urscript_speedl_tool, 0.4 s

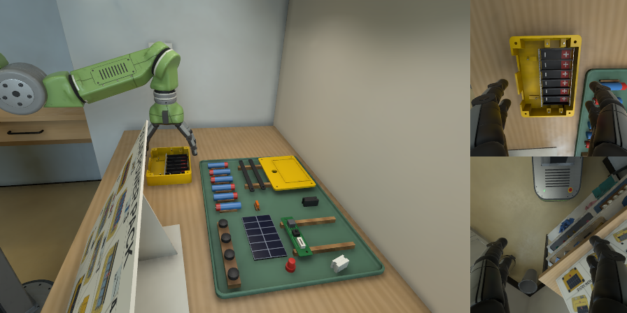R -445 227 115, 0 100 0, 54 0 84, 126, tips 18 -74 147, 18 74 147, -18 74 147, -18 -74 147. L -180 363 676, 0 100 1, 99 0 15, 126, tips 18 73 147, 18 -73 147, -18 -73 147, -18 73 147. Base. Camera 1237, 2 49 87, 100 -5 0

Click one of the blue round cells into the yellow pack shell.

speedl(in_tool([0.000, 0.000, 0.000, 0.00, 0.00, 0.00]), a=5) # right
rq_move(0) # right
set_thumb([0.000, 0.000, 0.000]) # right
set_index([0.000, 0.000, 0.000]) # right
set_middle([0.000, 0.000, 0.000]) # right
set_ring([0.000, 0.000, 0.000]) # right
speedl(in_tool([-0.145, 0.123, -0.027, 0.10, -0.06, 1.10]), a=5) # left
rq_move(55) # left
set_thumb([0.000, -0.034, 0.001]) # left
set_index([0.000, 0.039, 0.001]) # left
set_middle([0.000, 0.040, 0.001]) # left
set_ring([0.000, -0.039, 0.001]) # left
set_base([0.000, 0.000, 0.000])
